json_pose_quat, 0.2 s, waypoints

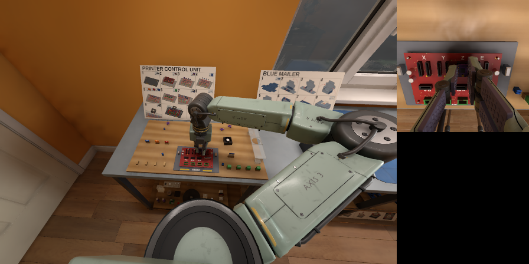R 587 20 54, 0 0 -100, 1 -100 0, 14. Base. Head 4 48. Camera 233 5 568, 67 5 -74, 7 -100 0
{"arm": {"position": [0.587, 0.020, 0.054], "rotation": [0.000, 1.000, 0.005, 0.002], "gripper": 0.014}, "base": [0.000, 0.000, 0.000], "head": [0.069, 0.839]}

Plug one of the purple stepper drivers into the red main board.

{"arm": {"position": [0.587, 0.020, 0.055], "rotation": [-0.001, 1.000, 0.005, 0.001], "gripper": 0.000}}
